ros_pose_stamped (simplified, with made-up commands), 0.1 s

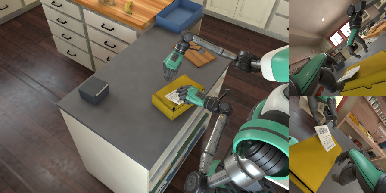R 549 -104 970, 6 -3 -100, 5 100 -2, 33, tips 15 23 124, 24 71 125, 6 70 125, -10 40 66, -21 39 60. L 426 13 1003, 67 2 -74, -74 -1 -67, 33, tips 15 -12 123, 15 -75 125, 7 -44 74, -10 -41 65, -22 -39 59. Base. Camera 125 715 1871, 39 -52 -76, -81 -59 0
right_pose: {position: {x: 0.5488, y: -0.1040, z: 0.9701}, orientation: {x: 0.023, y: 0.999, z: -0.012, w: 0.030}}
right_gripper: {position: 0.0326}
right_thumb: {thumb_x: 0.0151, thumb_y: 0.0231, thumb_z: 0.1241}
right_index: {index_x: 0.0237, index_y: 0.0712, index_z: 0.1252}
right_middle: {middle_x: 0.0060, middle_y: 0.0703, middle_z: 0.1250}
right_ring: {ring_x: -0.0098, ring_y: 0.0401, ring_z: 0.0663}
right_little: {little_x: -0.0214, little_y: 0.0390, little_z: 0.0599}
left_pose: {position: {x: 0.4264, y: 0.0131, z: 1.0031}, orientation: {x: -0.666, y: 0.653, z: -0.251, w: 0.259}}
left_gripper: {position: 0.0326}
left_thumb: {thumb_x: 0.0147, thumb_y: -0.0116, thumb_z: 0.1229}
left_index: {index_x: 0.0151, index_y: -0.0746, index_z: 0.1253}
left_middle: {middle_x: 0.0065, middle_y: -0.0439, middle_z: 0.0739}
left_ring: {ring_x: -0.0098, ring_y: -0.0408, ring_z: 0.0648}
left_little: {little_x: -0.0215, little_y: -0.0390, little_z: 0.0590}
base: {forward: 0.0000, left: 0.0000, turn_left: 0.000}

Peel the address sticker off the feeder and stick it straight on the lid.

right_pose: {position: {x: 0.5493, y: -0.1049, z: 0.9702}, orientation: {x: 0.023, y: 0.999, z: -0.011, w: 0.030}}
right_gripper: {position: 0.0329}
right_thumb: {thumb_x: 0.0151, thumb_y: 0.0233, thumb_z: 0.1247}
right_index: {index_x: 0.0240, index_y: 0.0716, index_z: 0.1252}
right_middle: {middle_x: 0.0060, middle_y: 0.0705, middle_z: 0.1251}
right_little: {little_x: -0.0212, little_y: 0.0390, little_z: 0.0599}
left_pose: {position: {x: 0.4271, y: 0.0117, z: 1.0026}, orientation: {x: -0.668, y: 0.651, z: -0.250, w: 0.260}}
left_gripper: {position: 0.0292}
left_thumb: {thumb_x: 0.0148, thumb_y: -0.0158, thumb_z: 0.1239}
left_middle: {middle_x: 0.0065, middle_y: -0.0439, middle_z: 0.0742}
left_ring: {ring_x: -0.0098, ring_y: -0.0408, ring_z: 0.0655}
left_little: {little_x: -0.0214, little_y: -0.0388, little_z: 0.0597}
base: {forward: 0.0002, left: 0.0000, turn_left: 0.000}
